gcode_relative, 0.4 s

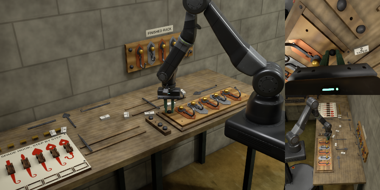R 484 148 836, 0 0 -100, 78 63 0, 21. Base. Camera -457 1108 1572, 69 -58 -43, -66 -75 -5

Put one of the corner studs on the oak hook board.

G91 G1 X-1.0 Y-0.5 Z-8.7 A0.0 B0.0 C0.0 S0.0
